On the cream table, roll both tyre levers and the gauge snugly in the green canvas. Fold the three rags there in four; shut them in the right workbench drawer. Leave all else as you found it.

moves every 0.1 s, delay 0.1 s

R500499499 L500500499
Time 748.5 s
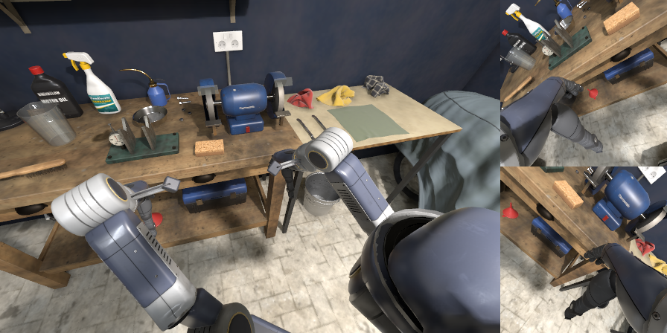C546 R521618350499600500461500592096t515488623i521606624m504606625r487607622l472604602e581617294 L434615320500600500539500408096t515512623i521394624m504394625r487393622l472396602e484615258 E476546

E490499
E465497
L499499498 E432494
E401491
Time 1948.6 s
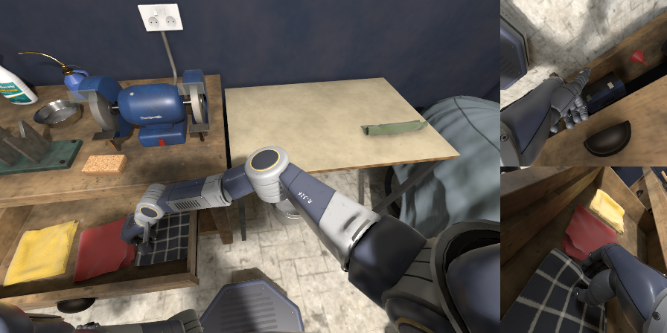C553 R413669302504600500401504486024t514524625i521563626m504562626r488563622l472563609e508589310 L385675250478499598500400499000t564404580i520467603m505464601r492469595l478471572e462634240 E492553

Ri500494500m500494500r500495500l501495500
Rt501507500i500494500m500494500r500495500l501495500
R501501499t501502499i500494499m500494499r500495500l500495500
Ri500494499m500493499r500495500l500495500
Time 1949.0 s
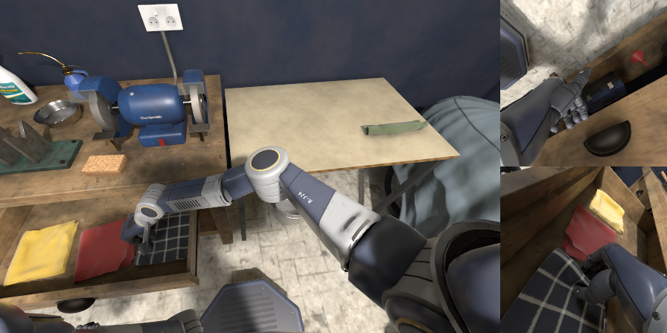C553 R413669302504600500401504486014t515527625i521556626m504555626r488557622l472557609e508588310 L385675250478499598500400499000t564404580i520467603m505464601r492469595l478471572e462634240 E492553

R500501499i500494499m500494499r500495500l500495500
Ri500495500m500494500r500494500l500495500
Ri500496500m500495500r500494500l500495500
Ri500495499r500495500
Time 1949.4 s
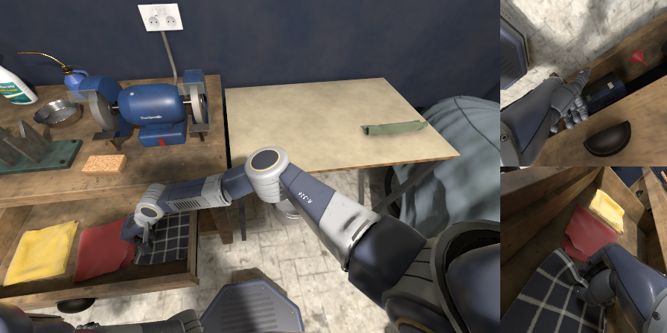C553 R412669302503600500401503486009t515526624i521551626m504549626r488550622l472551609e508589310 L385675250478499598500400499000t564404580i520467603m505464601r492469595l478471572e463634240 E492553

R502501499t500506499i499498499
Rt501511498i499496498m500497498
Rt501515497i499495498m500497497
R501502499
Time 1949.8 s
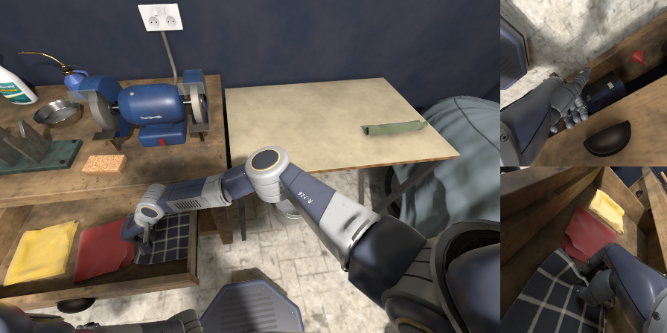C553 R413669302503600500401503486004t515530624i521549625m504548626r488547622l472549609e508589310 L385675250478499598500400499000t564404580i520467603m505464601r492469595l478471572e463634240 E492553

Rm500497498
Rt501510498
Ri500494498m501496499
hold
R502501499t501511497
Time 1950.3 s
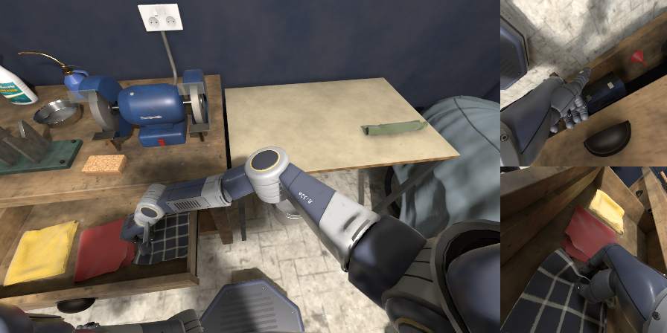C553 R412669302503600500401503486001t516532624i522549625m504548626r488547622l472549609e508589310 L385675250478499598500400499000t564404580i520467603m505464601r492469595l478471572e462634240 E492553

Ri499494498
hold
Rt500512497i499493497
hold
hold
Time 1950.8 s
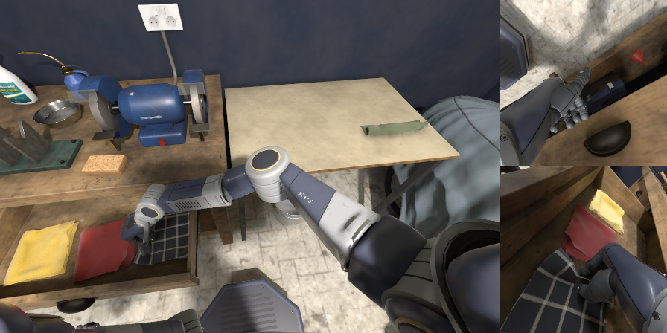C553 R413669302503600500401503486001t515532624i522547624m504548626r488547622l472549609e508589310 L385675250478499598500400499000t564404580i520467603m505464601r492469595l478471572e463634240 E492553

hold
R501502500
hold
hold
Rm500496498
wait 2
R502501499
hold
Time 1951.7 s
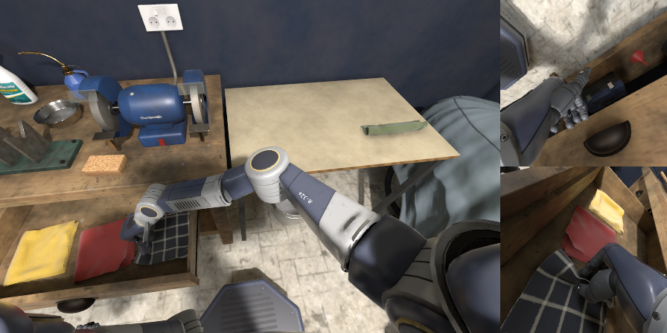C553 R412669302503600500401503486001t515531624i522547624m504548626r488547622l472549609e508589310 L385675250478499598500400499000t564404580i520467603m505464601r492469595l478471572e463634240 E492553

hold
Rt501515495i498494497m500495497
Rt502522493i498490496m501493497
Rt502523492i498489495m501493496
hold
Rt502523492
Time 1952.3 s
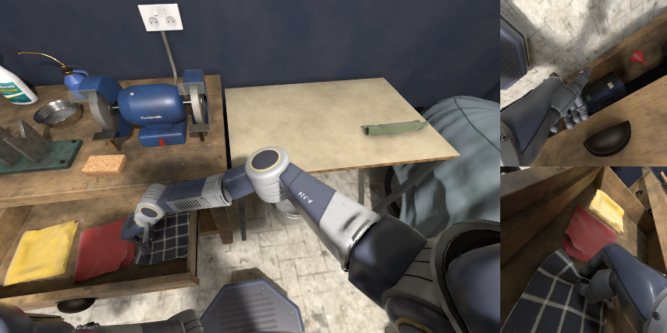C553 R413669302503600500401503486000t515533624i520548625m505548626r488547622l472549609e508589310 L385675250478499598500400499000t564404580i520467603m505464601r492469595l478471572e463634240 E492553

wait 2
R501499500
R502496500501500499500
R504494501501501498500
R504491501501501498500
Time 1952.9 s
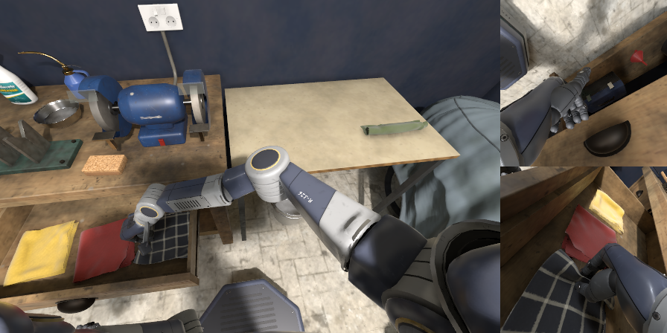C553 R413668302504600501401505486000t515534624i519549625m505548626r488547622l472549609e509587311 L385675250478499598500400499000t564404580i520467603m505464601r492469595l478471572e463634240 E492553

R505488500501500498500
R508484500500500498500
R512481502500500498500
R515480502501500498500
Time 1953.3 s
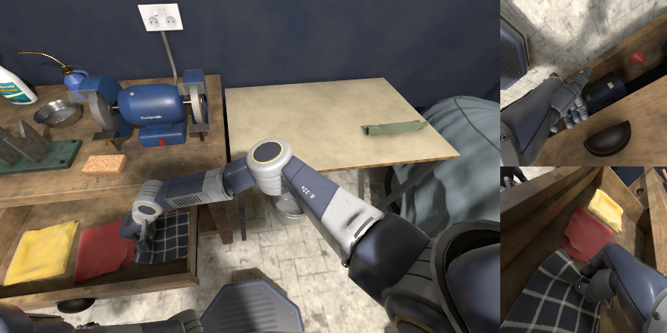C553 R416662303508600501401508487000t515534624i519549625m505548626r488547622l472549609e511583314 L385675250478499598500400499000t564404580i520467603m505464601r492469595l478471572e463634240 E492553

R516480501e511483512
R515479502500500498500
R515479502
R516479501
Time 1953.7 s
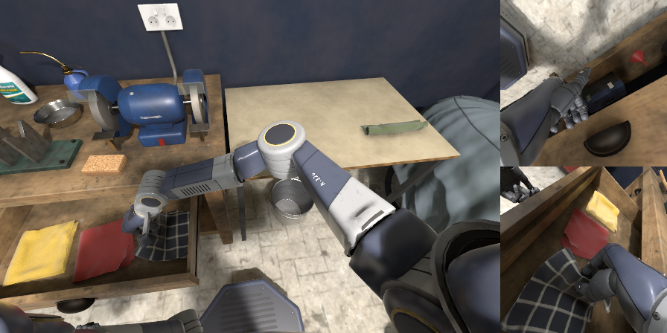C553 R422653304510599502401510487000t515534624i519549625m505548626r488547622l472549609e517576319 L385674250478499598500400499000t564404580i520467603m505464601r492469595l478471572e463634240 E492553

R517480501
R517481502
R517481502e517484508
R518481502e515484507
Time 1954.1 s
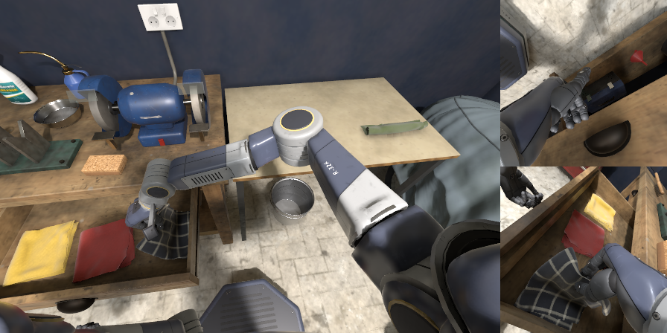C553 R429645305510599502401510487000t515534624i519549625m505548626r488547622l472549609e524570323 L385674250478499598500400499000t564404580i520467603m505464601r492469595l478471572e462634240 E492553

R517481502
R514483501
R510485501
R509487500
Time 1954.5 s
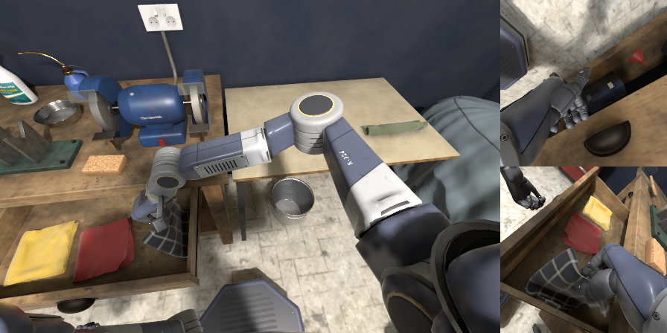C553 R436638305510599502401510487000t515534624i519549625m505548626r488547622l472549609e530566325 L385675250478499598500400499000t564404580i520467603m505464601r492469595l478471572e462634240 E492553

R508487500
R508487500
R509487501
R509486500
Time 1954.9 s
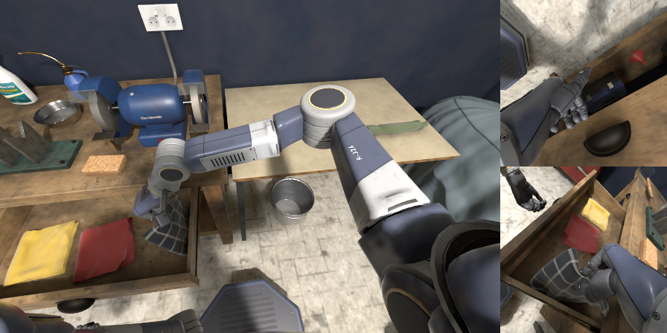C553 R439632306510599502401510487000t515534624i519549625m505548626r488547622l472549609e534563326 L385675250478499598500400499000t564404580i520467603m505464601r492469595l478471572e462634240 E492553

R508487500
R505492500e503494501
Re501495500
hold
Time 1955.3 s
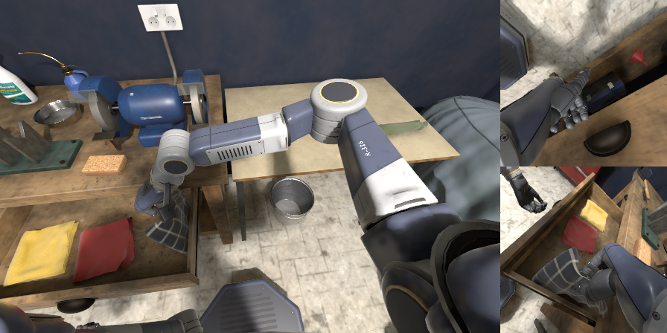C553 R441628306510599502401510487000t515534624i519549625m505548626r488547622l472549609e536561326 L385675250478499598500400499000t564404580i520467603m505464601r492469595l478471572e462634240 E492553

hold
hold
hold
hold
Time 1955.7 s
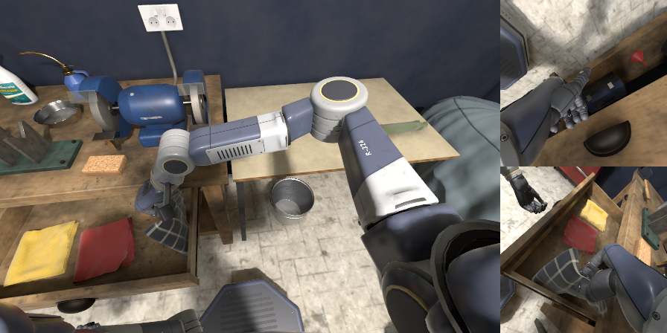C553 R441628306510599502401511486000t515534624i519549625m505548626r488547622l472549609e536561326 L385675250478499598500400499000t564404580i520467603m505464601r492469595l478471572e462634240 E492553

hold
hold
hold
hold
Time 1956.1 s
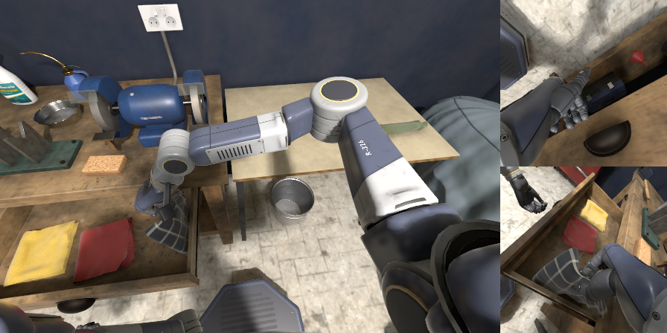C553 R441628306510599502401511486000t515534624i519549625m505548626r488547622l472549609e536561326 L385675250478499598500400499000t564404580i520467603m505464601r492469595l478471572e462634240 E492553

hold
hold
hold
hold
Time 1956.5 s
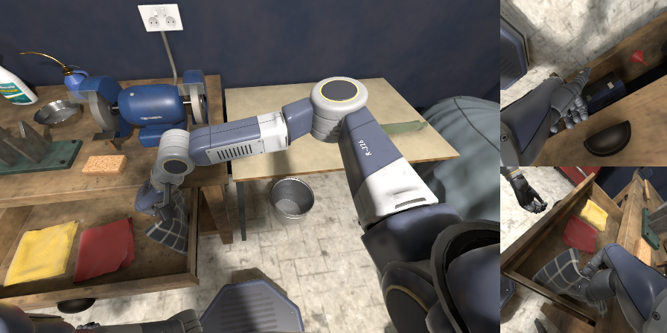C553 R441628306510599502401511486000t515534624i519549625m505548626r488547622l472549609e536561326 L385675250478499598500400499000t564404580i520467603m505464601r492469595l478471572e462634240 E492553

hold
hold
hold
hold
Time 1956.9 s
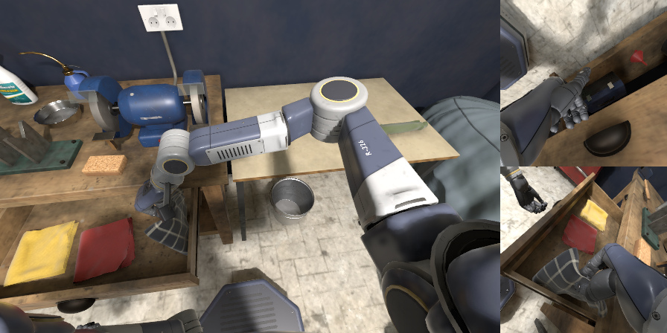C553 R441628306510599502401511486000t515534624i519549625m505548626r488547622l472549609e536561326 L385675250478499598500400499000t564404580i520467603m505464601r492469595l478471572e462634240 E492553

hold
hold
hold
R500503499500500499500
R500506499500500498500
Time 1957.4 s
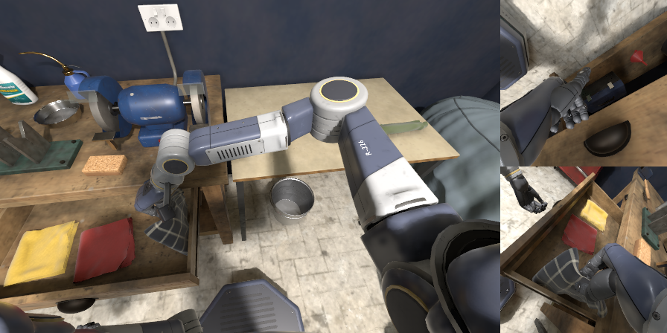C553 R441628306511599502401511487000t515534624i519549625m505548626r488547622l472549609e536561326 L385675250478499598500400499000t564404580i520467603m505464601r492469595l478471572e462634240 E492553

R500508499501500497500
R499507499
R496506498500500499500
R493506498500500498500
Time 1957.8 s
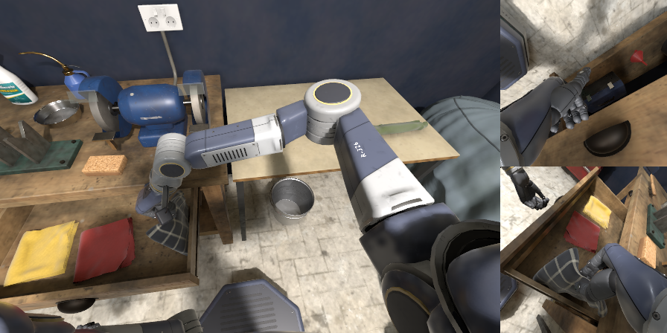C553 R440632306514599502402514487000t515534624i519549625m505548626r488547622l472549609e533562326 L385675250478499598500400499000t564404580i520467603m505464601r492469595l478471572e462634240 E492553

R491506498
R491505497501500499500
R491505497501500499500
R491505498500500499500
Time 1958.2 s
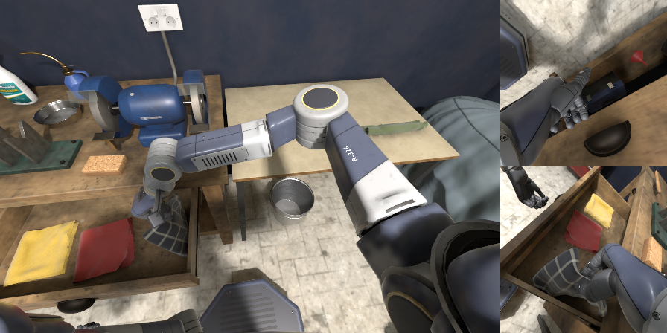C553 R436635305517599503402517487000t515534624i519549625m505548626r488547622l472549609e527564324 L385675250478499597500400499000t564404580i520467603m505464601r492469595l478471572e462634240 E492553

R492505498500500499500
R492505498500500499500
R492505498501500499500e488500496
R491505497501500499500e486501495
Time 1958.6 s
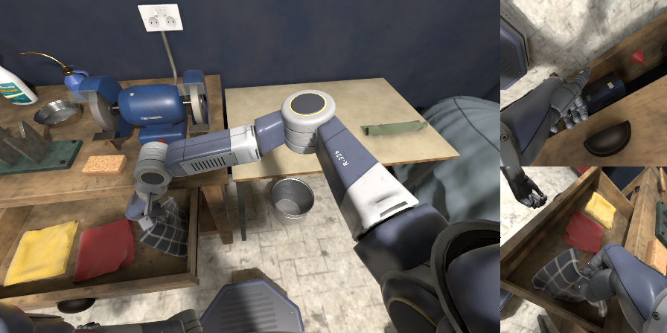C553 R432637305519598502403519487000t515534624i519549625m505548626r488547622l472549609e522565322 L385675250478499597500400499000t564404580i520467603m505464601r492469595l478471572e462634240 E492553

R491505498e487503495
R492505498500500499500e488504495
R492505498e488503495
R491505498
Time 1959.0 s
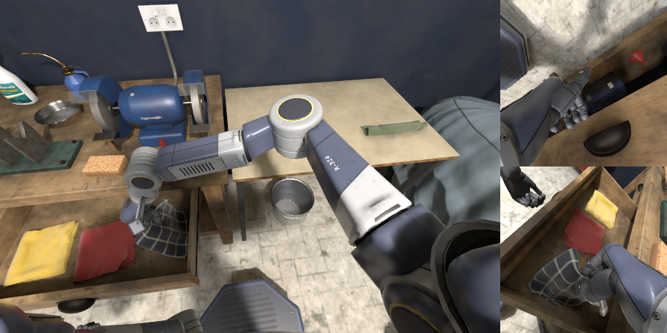C553 R428640305521598503403521487000t515534624i519549625m505548626r488547622l472549609e517566320 L385675250478499597500400499000t564404580i520467603m505464601r492469595l478471572e462634240 E492553

R491505498500500500500
R491507498500500499500
R491508497
R491508497501500499500
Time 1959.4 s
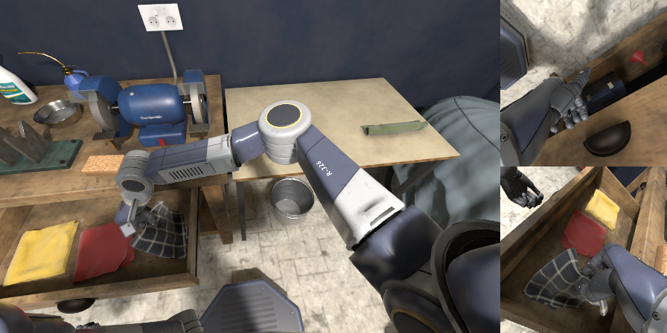C553 R424643304522598503403522486000t515534624i519549625m505548626r488547622l472549609e512569318 L385675250478499597500400499000t564404580i520467603m505464601r492469595l478471572e462634240 E492553

R491507498
R491508498
R490508498500500500500
R490508498500500499500
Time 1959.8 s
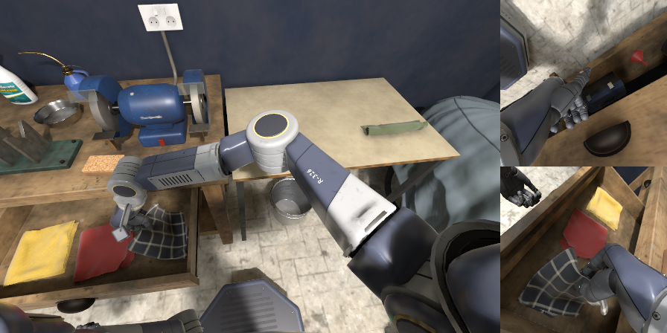C553 R419647303523597503404523487000t515534624i519549625m505548626r488547622l472549609e507572314 L385675250478499597500400499000t564404580i520467603m505464601r492469595l478471572e463634240 E492553

R491507497
R492507497
R495504499
hold
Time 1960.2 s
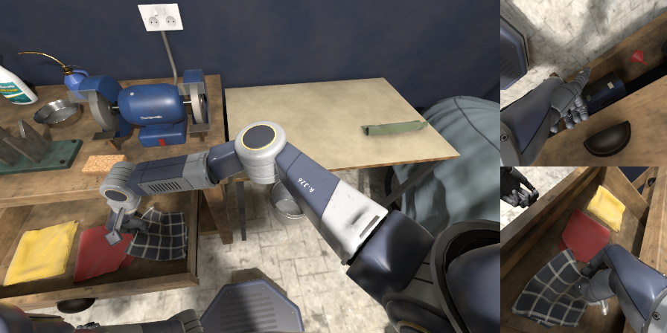C553 R415650303524597503404524486000t515534624i519549625m505548626r488547622l472549609e503574311 L385675250478499597500400499000t564404580i520467603m505464601r492469595l478471572e463634240 E492553

hold
hold
hold
hold
R506493501
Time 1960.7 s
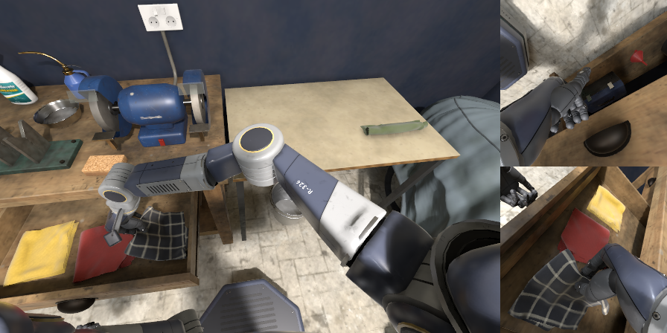C553 R415650303524597503404524487000t515534624i519549625m505548626r488547622l472549609e503574311 L385675250478499598500400499000t564404580i520467603m505464601r492469595l478471572e463634240 E492553

R512486503e511489510
R514483505500501501500e514487512
R513484504500501502500e514491511
R513484504e514491510
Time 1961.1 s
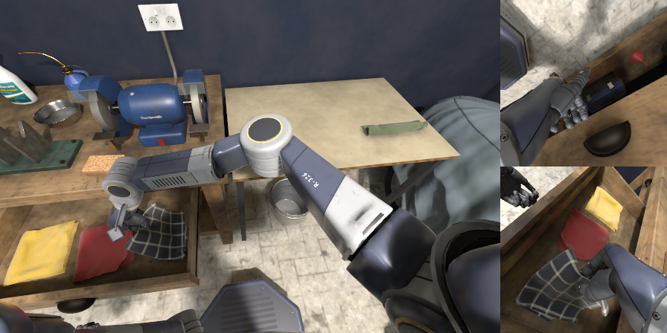C553 R420645305523597503403523487000t515534624i519549625m505548626r488547622l472549609e509570316 L385675250478499598500400499000t564404580i520467603m505464601r492469595l478471572e463634240 E492553

R513484504500500501500e514491509
R516484507499500502500e519492511
R518484510499500503500
R519484512500500503500
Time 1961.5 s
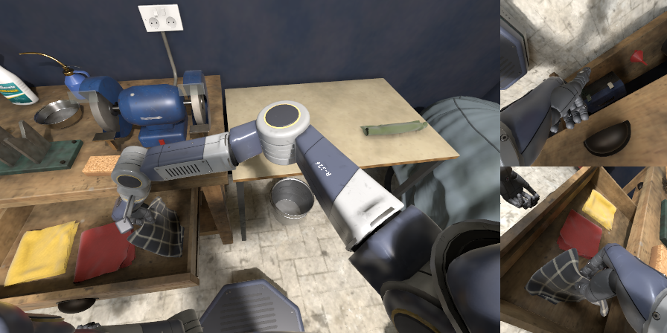C553 R427637308519598503403519487000t515534624i519549625m505548626r488547622l472549609e517566321 L385675250478499598500400499000t564404580i520467603m505464601r492469595l478471572e463634240 E492553

R518482512500500503500
R519483511499499503500
R518485511499499502500
R515490510499500502500e518496505
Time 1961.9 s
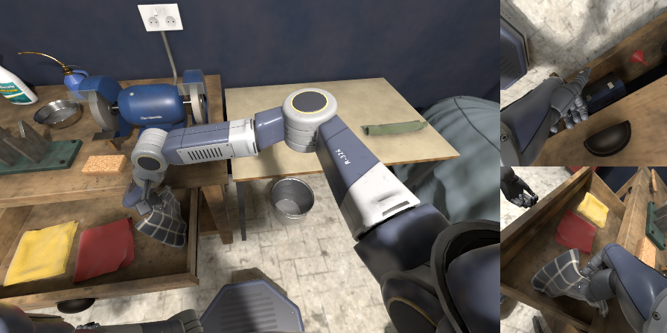C553 R433631313515599502402515487000t515534624i519549625m505548626r488547622l472549609e528564324 L385675250478499598500400499000t564404580i520467603m505464601r492469595l478471572e462634240 E492553

R512495509500500502500e517496504
R511498508500500502500
R510498508499500502500
R510497508499500502500
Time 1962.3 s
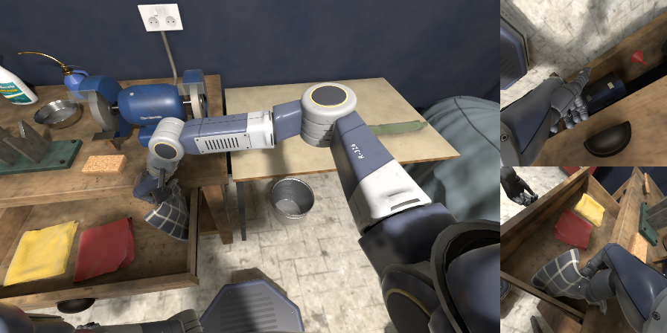C553 R438629317511599501402511487000t515534624i519549625m505548626r488547622l472549609e535564326 L385675250478499597500400499000t564404580i520467603m505464601r492469595l478471572e462634240 E492553

R511498508500500502500
R510500505500500503500
R509503502
R509504501500500502500
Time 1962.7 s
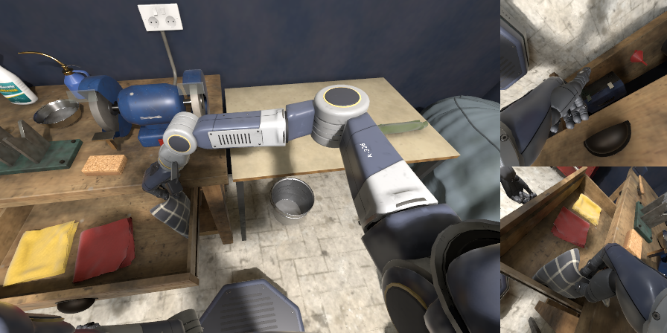C553 R442629320508600501401508487000t515534624i519549625m505548626r488547622l472549609e540565326 L385675250478499598500400499000t564404580i520467603m505464601r492469595l478471572e462634240 E492553

R508504501500500502500
R508504501499500502500
R508504501499500502500
R506502501500500502500
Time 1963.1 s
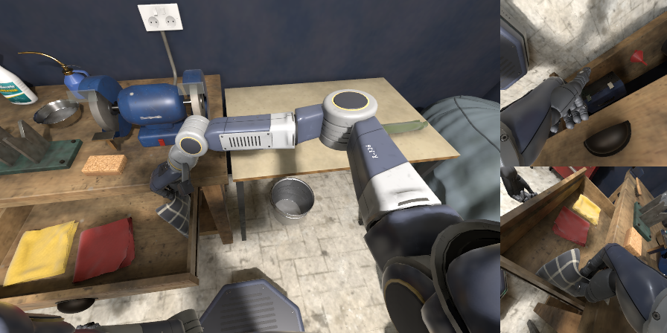C553 R445631321505600500401505487000t515534624i519549625m505548626r488547622l472549609e545568327 L385675250478499598500400499000t564404580i520467603m505464601r492469595l478471572e462634240 E492553

hold
R501500499
hold
hold
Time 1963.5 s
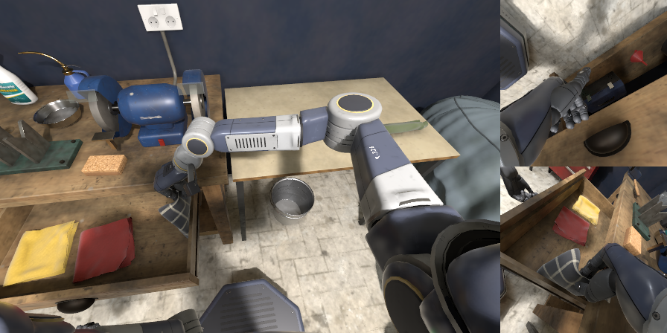C553 R446631321504600501401504487000t515534624i519549625m505548626r488547622l472549609e546568327 L385675250478499598500400499000t564404580i520467603m505464601r492469595l478471572e462634240 E492553

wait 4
R500502499
R500506499e498500500
R500508499
R500506499
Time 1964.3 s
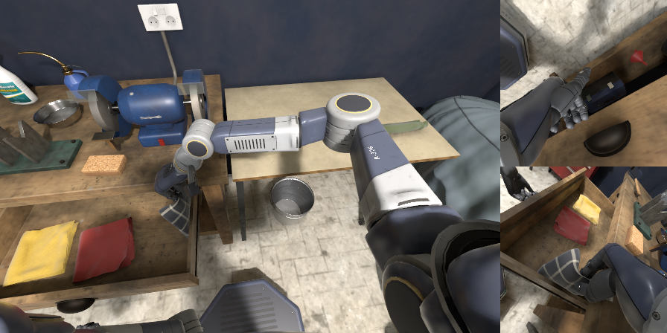C553 R446634321504600501401504487000t515534624i519549625m505548626r488547622l472549609e545569327 L385674250478499597500400499000t564404580i520467603m505464601r492469595l478471572e462634240 E492553

R498504495500500499500
R495503491501500498500
R494503489501500497500
R494502489501500497500
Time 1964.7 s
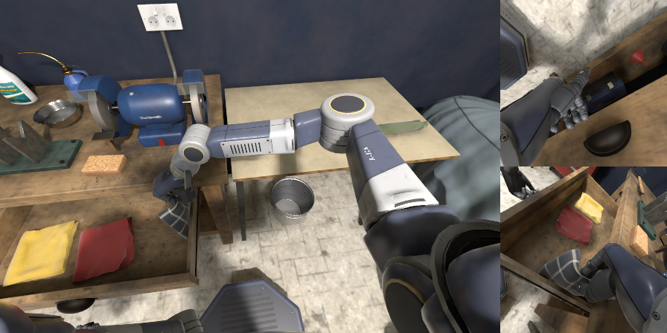C553 R444635318507600501401507487000t515534624i519549625m505548626r488547622l472549609e542568326 L385674250478499597500400499000t564404580i520467603m505464601r492469595l478471572e462634240 E492553

R494502489501500497500
R494502490500500497500
R493503490500500497500
R492503491501500497500
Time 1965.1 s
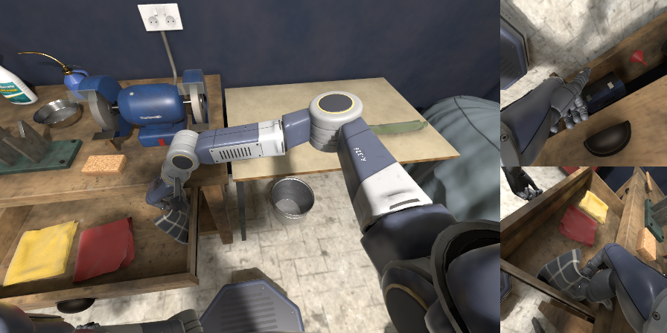C553 R440637313512599502402512487000t515534624i519549625m505548626r488547622l472549609e536567326 L385674250478499597500400499000t564404580i520467603m505464601r492469595l478471572e462634240 E492553

R491503491501500498500
R491502491500500498500
R491503491500500497500e483497496
R491503492501500497500e484495496
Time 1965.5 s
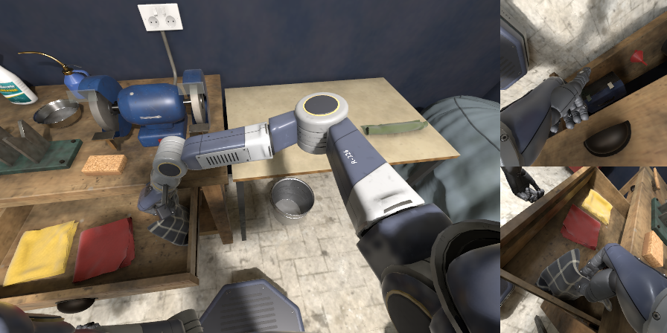C553 R437639310516599502402516487000t515534624i519549625m505548626r488547622l472549609e529567324 L385675250478499598500400499000t564404580i520467603m505464601r492469595l478471572e462634240 E492553

R491503492501500498500
R492502492501500498500
R491502492500500498500
R490504494500500498500
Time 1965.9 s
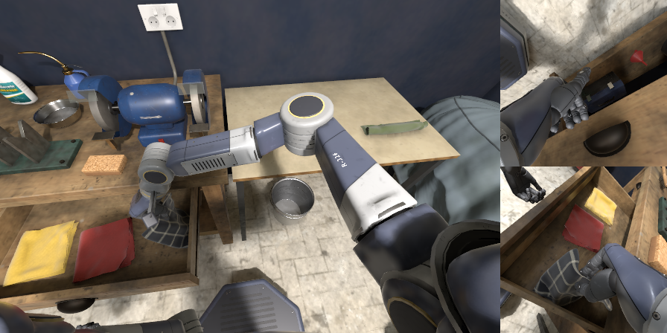C553 R432640307520598503403520487000t515534624i519549625m505548626r488547622l472549609e522567322 L385675250478499597500400499000t564404580i520467603m505464601r492469595l478471572e462634240 E492553

R490505494
R490505494501500499500
R490504494501500498500
R490504494
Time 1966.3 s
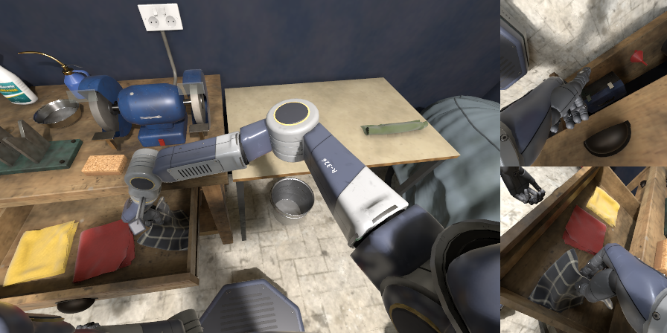C553 R428642305522597503403522487000t515534624i519549625m505548626r488547622l472549609e516568320 L385675250478499597500400499000t564404580i520467603m505464601r492469595l478471572e462634240 E492553

R490504494500500499500
R490505494500500499500
R491506495501500499500
R492506497e488501493
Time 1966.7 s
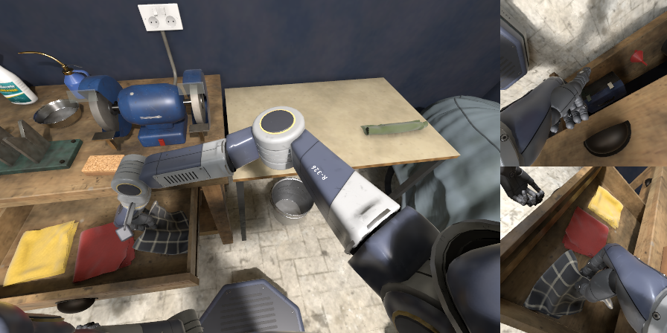C553 R423645303524597504404525487000t515534624i519549625m505548626r488547622l472549609e510570317 L385675250478499597500400499000t564404580i520467603m505464601r492469595l478471572e463634240 E492553

R492507498e488502493
R492507497500500500500
R493507497500500499500
R492506497
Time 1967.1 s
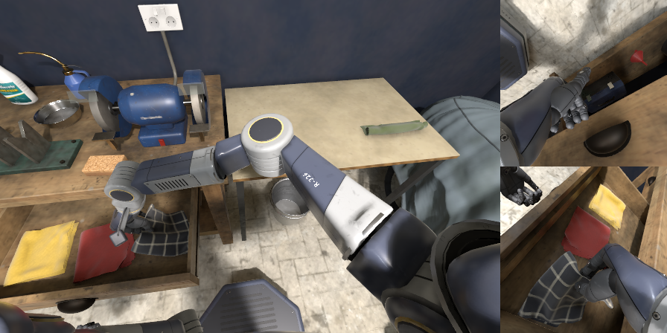C553 R419649302526597504404526487000t515534624i519549625m505548626r488547622l472549609e505572313 L385675250478499598500400499000t564404580i520467603m505464601r492469595l478471572e463634240 E492553

R492507497
R493506497
R496503498
hold
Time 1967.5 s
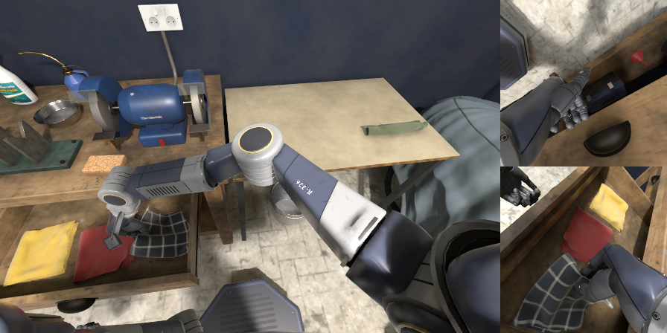C553 R416651302526597504404526487000t515534624i519549625m505548626r488547622l472549609e502574311 L385675250478499598500400499000t564404580i520467603m505464601r492469595l478471572e463634240 E492553

R501500499500500500500
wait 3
R502498499
R506491501500500501500
R510483503500500503500
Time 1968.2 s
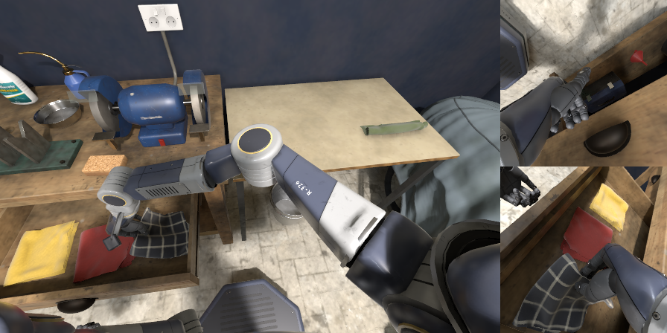C553 R418649302525597504404525487000t515534624i519549625m505548626r488547622l472549609e503573312 L385675250478499598500400499000t564404580i520467603m505464601r492469595l478471572e463634240 E492553

R512480504499500504500
R512480504499500504500e517488513
R511480503499500504500
R510480503499500504500
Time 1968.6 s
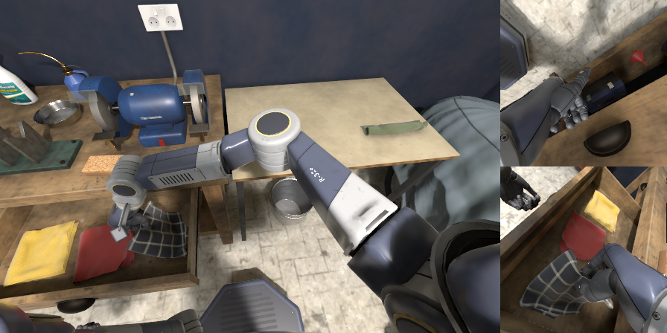C553 R421641303519598503403519487000t515534624i519549625m505548626r488547622l472549609e511569317 L385675250478499598500400499000t564404580i520467603m505464601r492469595l478471572e462634240 E492553

R506480503499500504500
R501478502499500505500
R499478502499499506500
R498478502499500506500e510491505
